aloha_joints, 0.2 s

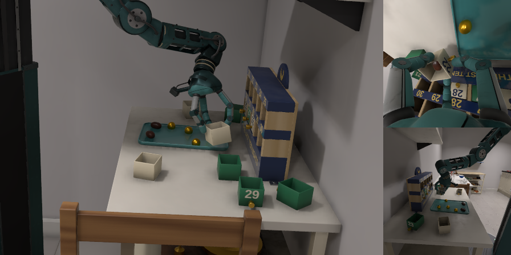R joints -53 35 43 -36 -112 -17, 442 276 81, 40 -15 -90, 27 96 -5, 48, tips 0 -38 152, 17 10 147, -33 19 152. Torso joints 845. Base. Camera 1025 -971 583, -43 83 -35, 87 48 7
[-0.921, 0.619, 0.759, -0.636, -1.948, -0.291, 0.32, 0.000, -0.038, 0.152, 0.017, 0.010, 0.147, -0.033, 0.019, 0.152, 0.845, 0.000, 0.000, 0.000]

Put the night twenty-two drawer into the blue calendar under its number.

[-0.988, 0.532, 0.980, -0.828, -1.930, -0.633, 0.23, 0.000, -0.024, 0.149, 0.018, 0.010, 0.146, -0.014, 0.010, 0.146, 0.845, 0.000, 0.000, 0.000]
